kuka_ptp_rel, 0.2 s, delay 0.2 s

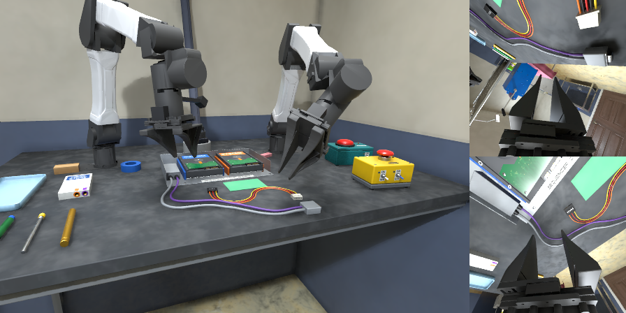R joints 30 11 99 64 89 67, 322 -99 92, 8 6 -99, 59 80 10, 48. L joints 15 28 90 30 49 -20, 487 81 81, 22 -74 -63, 79 52 -33, 23. Camera 933 -200 254, -90 34 -27, 34 94 2

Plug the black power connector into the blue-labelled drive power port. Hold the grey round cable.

R: PTP_REL {A1 5.60, A2 1.05, A3 -0.08, A4 -3.04, A5 6.68, A6 -3.98}
L: PTP_REL {A1 1.36, A2 4.93, A3 -8.05, A4 8.18, A5 -0.18, A6 -16.86}
L: GRIP(18.0)
